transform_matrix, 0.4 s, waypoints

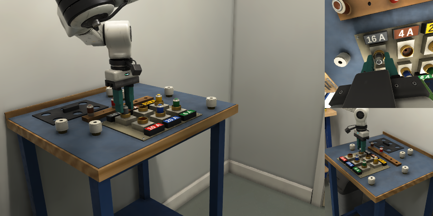R 648 -77 56, 0 0 -100, -53 -85 0, 30. Base. Camera 334 826 373, 20 -93 -32, -98 -20 -3
matrix: 0.847 -0.532 0.001 0.648 -0.532 -0.847 0.002 -0.077 0.000 -0.002 -1.000 0.056; gripper: 0.030
base: 0.000 0.000 0.000

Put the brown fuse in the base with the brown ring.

matrix: 0.846 -0.532 -0.002 0.691 -0.532 -0.846 -0.002 -0.084 -0.001 0.003 -1.000 0.097; gripper: 0.034
